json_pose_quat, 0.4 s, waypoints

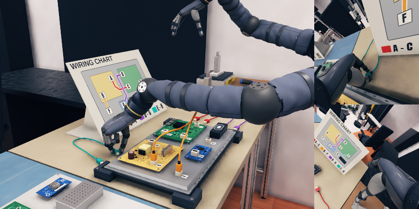R 606 -165 340, 0 0 -100, 100 0 0, 96, tips 15 -12 123, 21 106 124, 4 106 125, -13 107 122, -28 104 102. L 731 325 16, 1 -3 -100, -93 -36 0, 3, tips 17 -33 125, 16 -58 126, 7 -44 66, -10 -42 58, -21 -41 53. Camera 383 1068 425, 26 -91 -31, -96 -28 0
{"right": {"position": [0.606, -0.165, 0.340], "rotation": [0.000, -0.707, -0.707, 0.000], "gripper": 0.096, "thumb": [0.015, -0.012, 0.123], "index": [0.021, 0.106, 0.124], "middle": [0.004, 0.106, 0.125], "ring": [-0.013, 0.107, 0.122], "little": [-0.028, 0.104, 0.102]}, "left": {"position": [0.731, 0.325, 0.016], "rotation": [0.008, 0.824, -0.566, 0.012], "gripper": 0.003, "thumb": [0.017, -0.033, 0.125], "index": [0.016, -0.058, 0.126], "middle": [0.007, -0.044, 0.066], "ring": [-0.010, -0.042, 0.058], "little": [-0.021, -0.041, 0.053]}}

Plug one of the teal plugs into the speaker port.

{"left": {"position": [0.731, 0.324, 0.015], "rotation": [-0.083, 0.810, -0.570, -0.111], "gripper": 0.001, "thumb": [0.017, -0.038, 0.124], "index": [0.017, -0.052, 0.125], "middle": [0.007, -0.044, 0.068], "ring": [-0.010, -0.042, 0.059], "little": [-0.021, -0.041, 0.054]}}
